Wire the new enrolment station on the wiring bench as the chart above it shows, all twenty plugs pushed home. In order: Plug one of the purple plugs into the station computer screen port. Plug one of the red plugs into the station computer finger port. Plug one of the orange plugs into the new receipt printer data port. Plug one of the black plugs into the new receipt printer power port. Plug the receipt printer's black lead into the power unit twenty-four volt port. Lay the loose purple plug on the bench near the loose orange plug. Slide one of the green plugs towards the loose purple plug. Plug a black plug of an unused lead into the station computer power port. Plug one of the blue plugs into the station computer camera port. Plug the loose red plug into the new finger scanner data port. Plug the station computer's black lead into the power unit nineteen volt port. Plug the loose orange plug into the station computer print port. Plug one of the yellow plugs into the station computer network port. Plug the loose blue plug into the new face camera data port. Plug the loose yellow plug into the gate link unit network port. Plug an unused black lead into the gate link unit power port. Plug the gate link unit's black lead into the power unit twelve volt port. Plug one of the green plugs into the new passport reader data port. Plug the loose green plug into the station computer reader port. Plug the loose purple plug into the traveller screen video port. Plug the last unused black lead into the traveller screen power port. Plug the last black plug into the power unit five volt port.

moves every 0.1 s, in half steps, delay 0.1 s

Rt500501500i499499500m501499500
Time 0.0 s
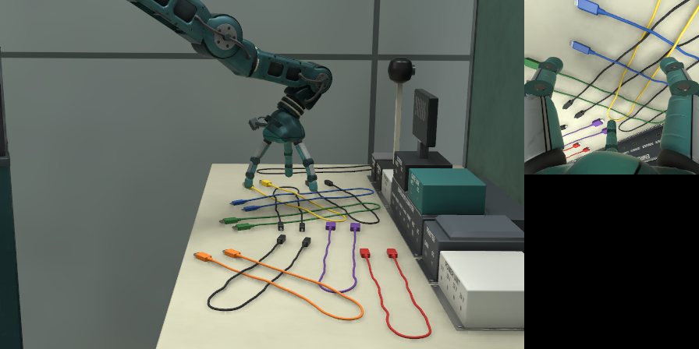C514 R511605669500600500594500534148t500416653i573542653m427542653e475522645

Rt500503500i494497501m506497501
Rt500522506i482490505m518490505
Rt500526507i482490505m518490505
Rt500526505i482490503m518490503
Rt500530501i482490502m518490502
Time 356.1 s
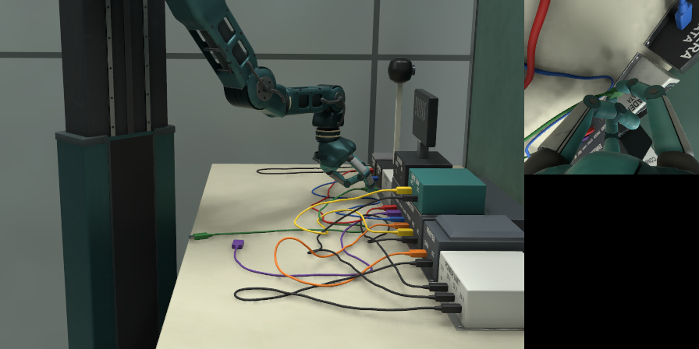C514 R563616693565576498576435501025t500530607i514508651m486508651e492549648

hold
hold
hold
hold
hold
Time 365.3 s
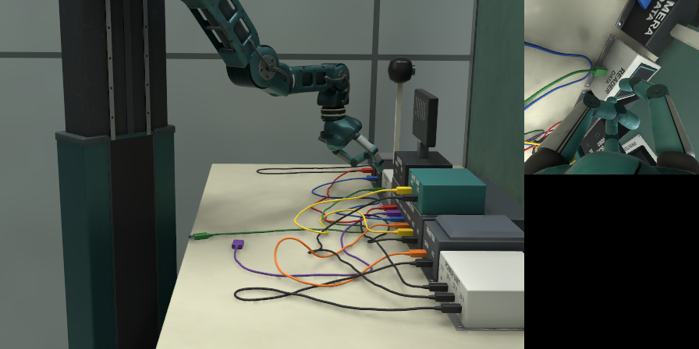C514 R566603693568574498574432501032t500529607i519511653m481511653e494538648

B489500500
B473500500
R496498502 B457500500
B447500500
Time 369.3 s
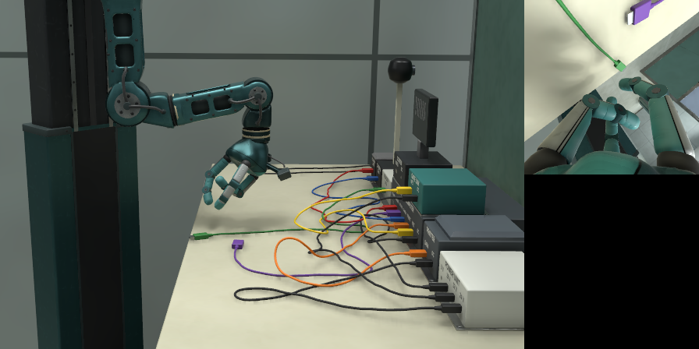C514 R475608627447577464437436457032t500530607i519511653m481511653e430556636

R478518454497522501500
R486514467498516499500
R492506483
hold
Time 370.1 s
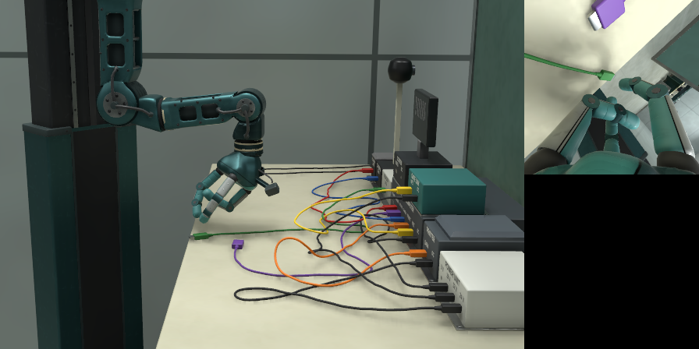C514 R471612618442577473430436468032t500530607i519511653m481511653e427556637

R506526495500508500500
R506534495
R505534496500504500500
R503530499
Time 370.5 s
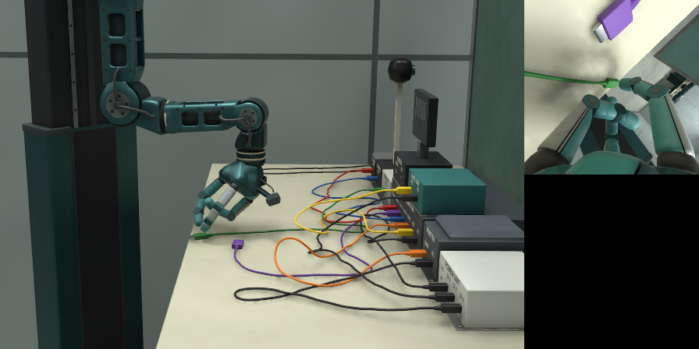C514 R472617617441577475429436471032t500530607i519511653m481511653e428556637

R500522500
hold
hold
hold
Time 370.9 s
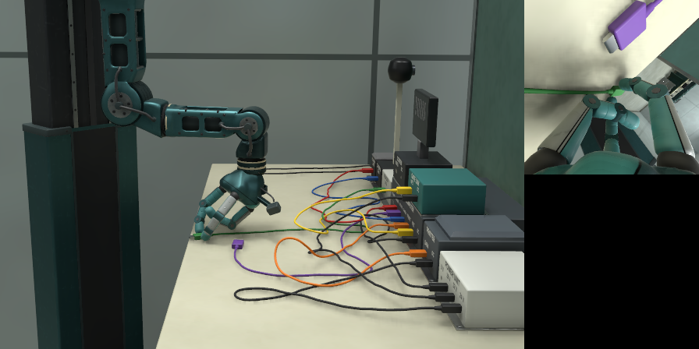C514 R472621617441577475429436471032t500529607i519511653m481511653e429556637

Ri492495500m498501500
Ri485491492m501499500
R500502500i493496497m513493495
Ri490494498m515491492
Ri485492491m515491492
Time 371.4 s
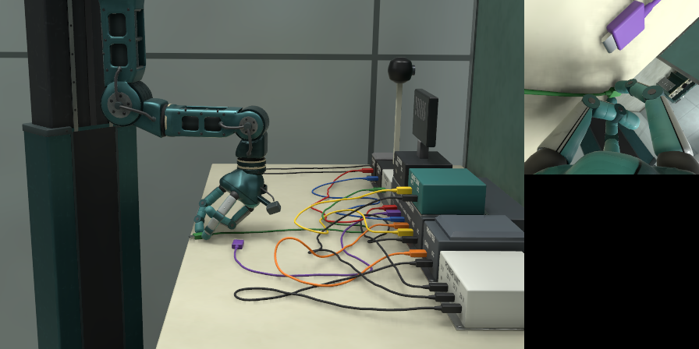C514 R472620617441577475429436471026t500530607i512507650m482511653e429556637

Rm515491492
Rm515491491
Ri486492490
Ri489493493
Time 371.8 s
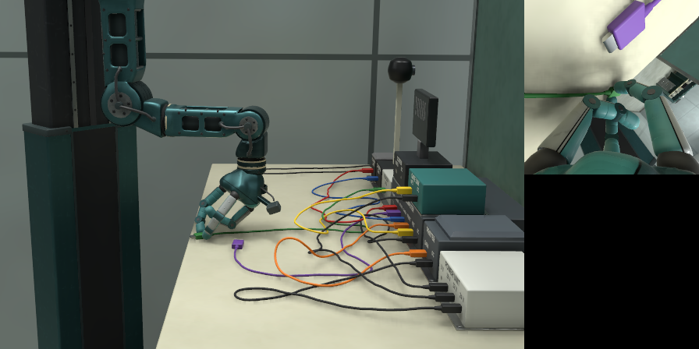C514 R472620617441577475429436471025t500530607i511507650m484509652e429556637

hold
hold
hold
Ri489494497m509495499
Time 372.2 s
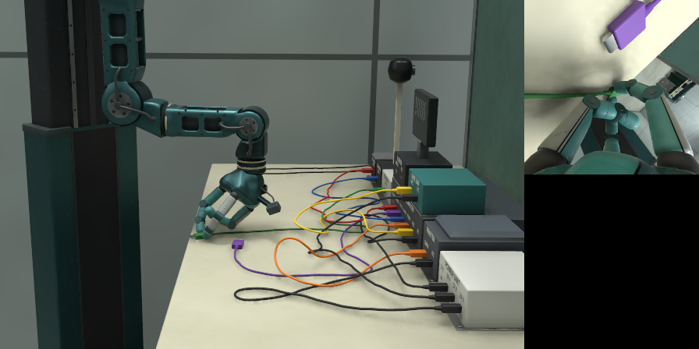C514 R472621617441577475429436471025t500529607i512507650m484509651e429556637

Rm515491492
hold
Ri490494495
Ri491495496
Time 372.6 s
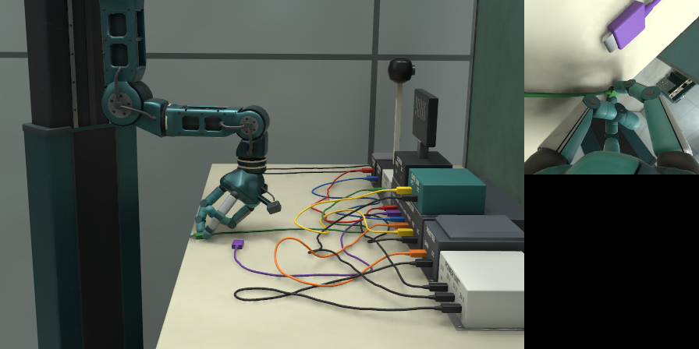C514 R472620617441577475429436471025t500530607i512507652m484509652e429556637

hold
hold
hold
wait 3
Ri503502500m513492494
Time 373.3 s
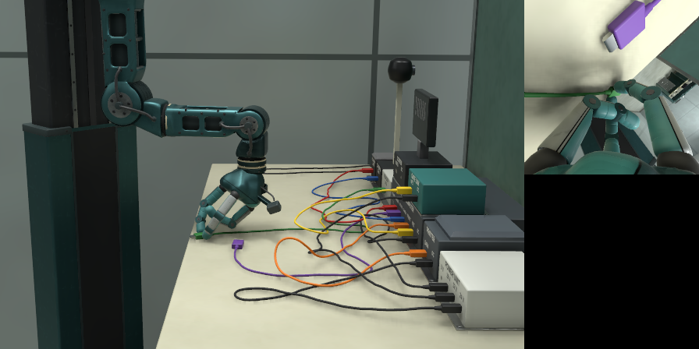C514 R472620617441577475429436471025t500530607i512507652m484509652e429556637

Ri504503500m514492493
Ri505503500
hold
Ri495497498m511494495
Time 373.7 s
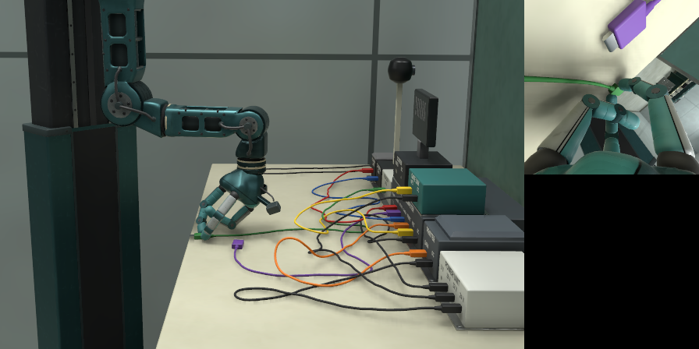C514 R472620617441577475429436471027t500530607i519511653m489507650e429556637

Ri488493496m510494495
Rm510494495
hold
hold
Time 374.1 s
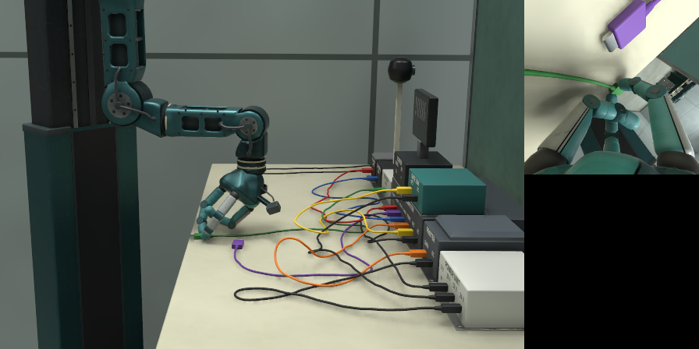C514 R472620617440577476429436471026t500530607i518511653m489506650e429556637

hold
Ri495497497m495503500
Ri496498496m493504499
Ri498499497m493504499
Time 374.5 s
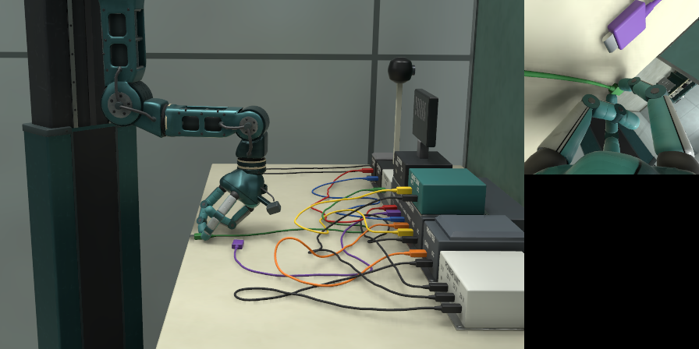C514 R472620617441577475429436471026t500530607i517510653m487507650e429556637

Ri500500498m493504499
Ri503502500m492504499
Ri505503502m497502500
Ri503502503m501500502
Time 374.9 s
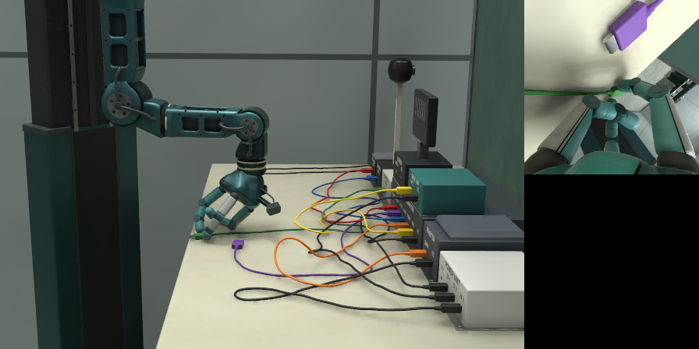C514 R472621617441577475429436471033t500530607i517510650m479512649e429556637

Ri501500502m503498503
hold
Ri498499500
Ri497498500
hold
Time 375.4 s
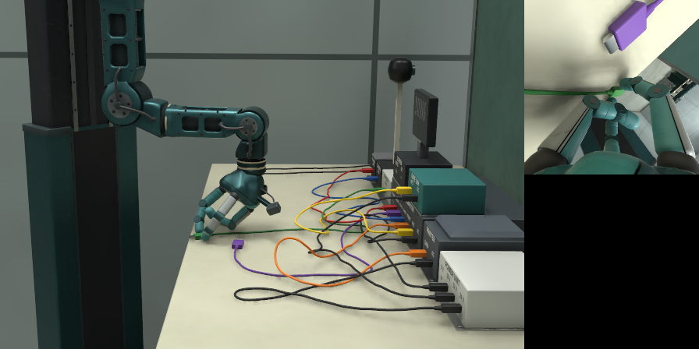C514 R472621617441577475429436471033t500530607i519511653m481511652e429556637

Ri496498499
R501500503i496497498
R499498504500498500500
Ri496498498
Ri501500500
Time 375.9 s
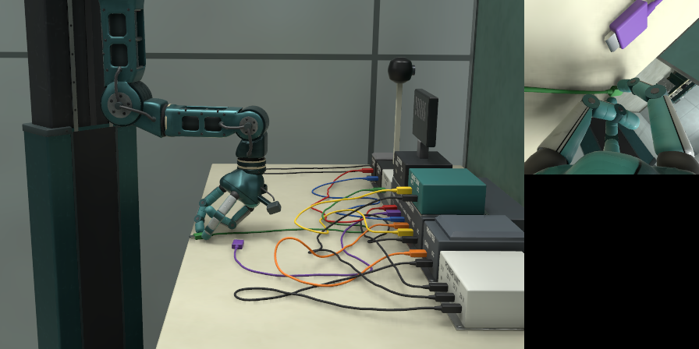C514 R472620618441577475429436471030t500530607i516509652m481511652e429556637

Ri503501501
hold
hold
R501502498m500500501
hold
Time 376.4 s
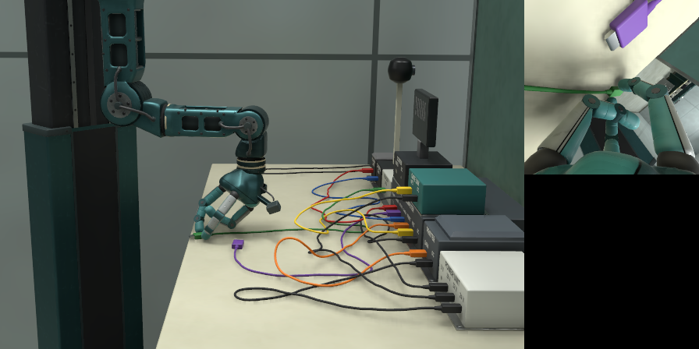C514 R472620618441577475429436470032t500530607i518510652m481511652e429556637

R501500498
hold
hold
hold
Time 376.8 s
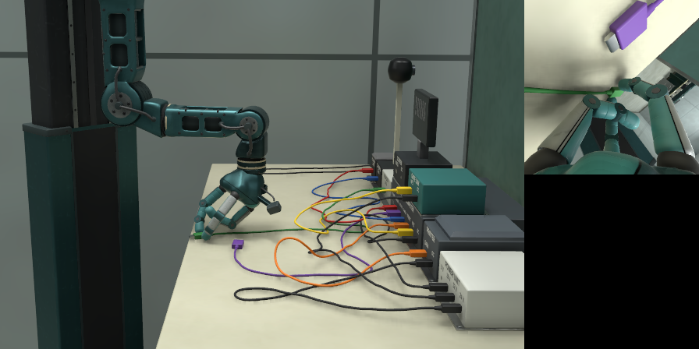C514 R472621617441577475429436471032t500529607i518510652m481511653e429556637

Ri488493497m511494498
Ri485491492m515491492
Ri485491492m515491492
Ri485491491m515491492
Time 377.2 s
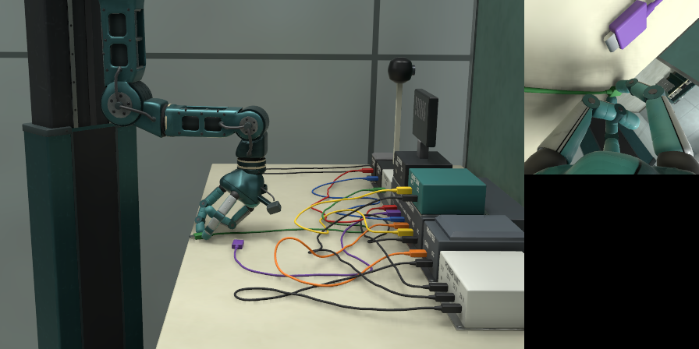C514 R472620617441577475429436471026t500530607i513508651m484509653e429556637

Ri485491491m515491492
hold
Ri486492491m515491491
hold
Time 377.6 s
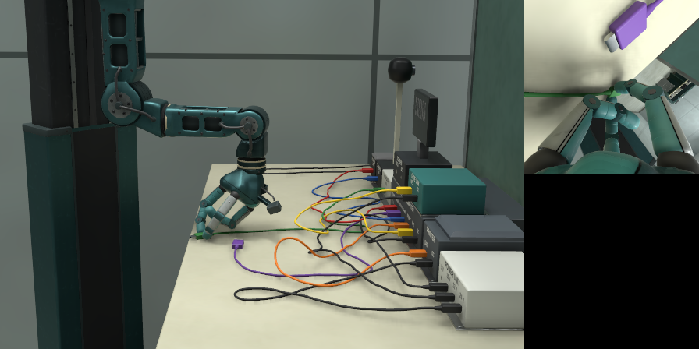C514 R472620617441577475429436471025t500530607i512507650m484509652e429556637

hold
R500482500
R501466506500496500500
R503464524500480500500
